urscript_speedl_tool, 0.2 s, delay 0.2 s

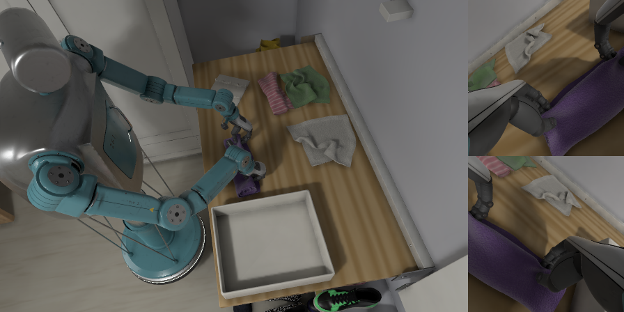R -54 1087 598, -35 93 5, 92 34 18, 9, tips 16 36 123, 21 59 124, 5 62 124. L -94 1087 775, -31 93 -18, -92 -34 -17, 11, tips 16 -35 123, 21 -61 124, 4 -61 125. Base. Camera 1915, -9 84 54, 99 11 0

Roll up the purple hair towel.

speedl(in_tool([-0.001, 0.013, 0.000, 0.03, 0.00, 0.00]), a=5) # right
rq_move(255) # right
set_thumb([-0.001, 0.007, 0.001]) # right
set_index([0.000, 0.000, 0.000]) # right
set_middle([0.000, -0.006, -0.001]) # right
speedl(in_tool([-0.003, -0.013, 0.005, -0.03, 0.01, 0.00]), a=5) # left
rq_move(254) # left
set_thumb([0.000, 0.000, 0.000]) # left
set_index([0.000, 0.000, 0.000]) # left
set_middle([0.000, 0.000, 0.000]) # left
set_base([0.000, 0.000, 0.00])
